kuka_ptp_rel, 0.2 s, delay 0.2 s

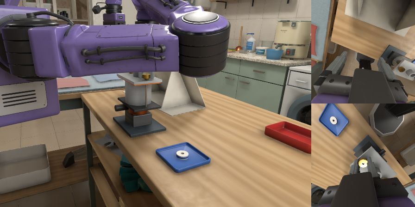R joints 93 55 108 123 -27 -134 -102, 393 -176 195, 0 0 -100, -68 73 0, 25. L joints 155 19 34 95 -3 -89 61, 490 146 259, 0 0 -100, 0 -100 0, 94. Torso joints 671. Base. Camera -65 -711 328, 65 70 -31, 74 -68 2

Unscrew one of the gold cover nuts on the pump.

R: PTP_REL {A1 0.10, A2 -0.11, A3 -0.10, A4 -0.11, A5 0.13, A6 -0.08, A7 -0.06}
R: GRIP(36.5)
